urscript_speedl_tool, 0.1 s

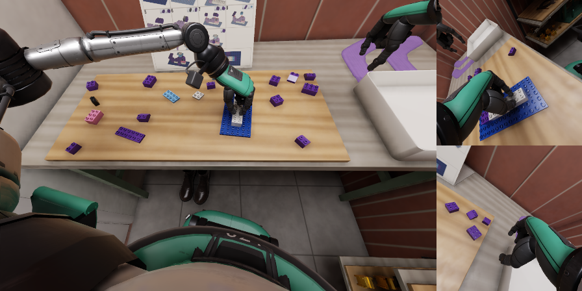R 388 259 403, 1 100 1, 11 -1 99, 32, tips 15 14 124, 15 79 125, 6 43 74, -10 40 66, -21 39 60. L 43 362 321, 0 100 -1, -99 0 15, 1, tips 15 -36 125, 16 -59 126, 6 -44 74, -10 -40 66, -21 -39 59. Base. Camera 421, -4 87 49, 100 4 0

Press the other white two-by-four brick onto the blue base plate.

speedl(in_tool([0.000, 0.000, 0.000, 0.00, 0.00, 0.00]), a=5) # right
rq_move(171) # right
set_thumb([0.000, 0.000, 0.000]) # right
set_index([0.000, 0.000, 0.000]) # right
set_middle([0.000, 0.000, 0.000]) # right
set_ring([0.000, 0.000, 0.000]) # right
set_little([0.000, 0.000, 0.000]) # right
speedl(in_tool([-0.002, -0.002, -0.010, -0.01, -0.08, 0.00]), a=5) # left
rq_move(254) # left
set_thumb([0.000, 0.000, 0.000]) # left
set_index([0.000, 0.000, 0.000]) # left
set_middle([0.000, 0.000, 0.000]) # left
set_ring([0.000, 0.000, 0.000]) # left
set_little([0.000, 0.000, 0.000]) # left
set_base([0.000, 0.000, 0.00])
